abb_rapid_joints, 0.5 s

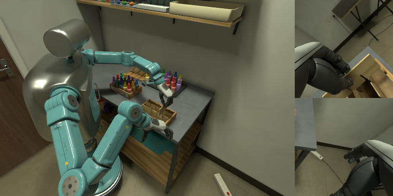R joints 33 65 -3 131 61 -95 37, 439 -348 187, 0 0 -100, 100 0 0, 96, tips 15 -12 123, 21 106 124, 4 106 125. L joints 90 8 -80 78 66 -61 23, 560 -84 140, 2 -2 -100, -66 75 -3, 0, tips 15 -39 123, 24 -53 125, 6 -52 125. Torso joints 288. Base. Camera 318 -758 752, 15 77 -62, 98 -18 1
T_ROB_R: MoveAbsJ [33.2,64.8,-2.6,130.8,61.4,-94.9,37.4], vmax, fine, tool0;
T_ROB_R: g_MoveTo 96.0;
T_ROB_R: Set_thumb [15.0,-12.0,123.1];
T_ROB_R: Set_index [21.2,105.6,124.3];
T_ROB_R: Set_middle [4.0,106.3,125.3];
T_ROB_L: MoveAbsJ [90.3,8.3,-79.7,78.3,66.0,-61.0,23.1], vmax, fine, tool0;
T_ROB_L: g_MoveTo 0.0;
T_ROB_L: Set_thumb [15.0,-39.1,123.5];
T_ROB_L: Set_index [23.8,-53.0,124.7];
T_ROB_L: Set_middle [6.3,-52.1,124.7];
Set_torso [288.3];
Set_base [0.0,0.0,0.0];

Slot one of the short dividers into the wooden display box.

T_ROB_R: MoveAbsJ [33.2,64.8,-2.6,130.8,61.4,-94.8,37.4], vmax, fine, tool0;
T_ROB_L: MoveAbsJ [89.5,8.6,-80.0,78.8,65.0,-60.1,23.5], vmax, fine, tool0;
T_ROB_L: g_MoveTo 0.4;
T_ROB_L: Set_thumb [15.0,-49.1,120.5];
T_ROB_L: Set_index [22.0,-48.7,122.5];
T_ROB_L: Set_middle [5.7,-46.5,121.8];
Set_base [0.0,-0.1,0.0];
